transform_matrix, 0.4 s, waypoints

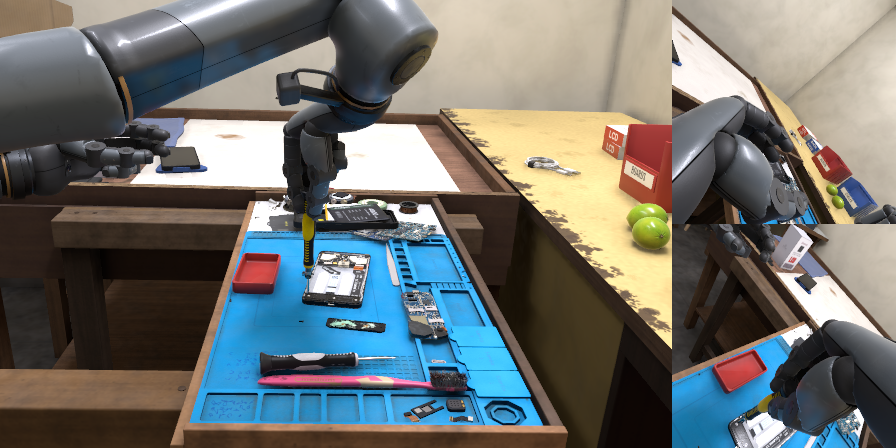R 696 -134 126, 0 7 -100, -4 100 7, 4, tips 17 35 123, 24 56 125, 6 54 125, -14 43 56. L 549 22 159, 89 -45 -2, -45 -89 -5, 43, tips 17 -17 124, 26 -76 125, 6 -76 125, -13 -40 67. Camera 451 -746 353, 39 85 -36, 91 -40 3
right matrix: -0.999 -0.039 -0.002 0.696 -0.039 0.997 0.073 -0.134 -0.001 0.073 -0.997 0.126; gripper: 0.004; thumb: 0.017 0.035 0.123; index: 0.024 0.056 0.125; middle: 0.006 0.054 0.125; ring: -0.014 0.043 0.056
left matrix: 0.000 -0.454 0.891 0.549 -0.052 -0.890 -0.454 0.022 0.999 -0.046 -0.024 0.159; gripper: 0.043; thumb: 0.017 -0.017 0.124; index: 0.026 -0.076 0.125; middle: 0.006 -0.076 0.125; ring: -0.013 -0.040 0.067

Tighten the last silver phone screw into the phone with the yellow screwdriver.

right matrix: -0.999 -0.040 -0.002 0.697 -0.040 0.997 0.073 -0.134 -0.001 0.073 -0.997 0.123; gripper: 0.000; thumb: 0.018 0.045 0.120; index: 0.024 0.048 0.122; middle: 0.006 0.049 0.122
left matrix: 0.000 -0.454 0.891 0.549 -0.052 -0.890 -0.454 0.023 0.999 -0.046 -0.024 0.159; ring: -0.013 -0.040 0.066
